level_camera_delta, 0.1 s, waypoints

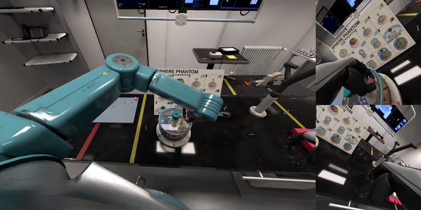R 442 361 128, -1 100 0, 39 0 92, 40, tips 15 19 125, 21 74 125, 4 75 125. L 151 426 328, 0 100 1, 15 1 -99, 11, tips 16 -33 124, 24 -58 126, 6 -60 124. Base. Head 23 45. Camera 561, 0 71 70, 100 0 0

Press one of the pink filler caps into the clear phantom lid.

R499500500500501500499t500500500i500500501m500500500 L500499500500500500489t501485495i498508497m500506498 B500500500 E504499
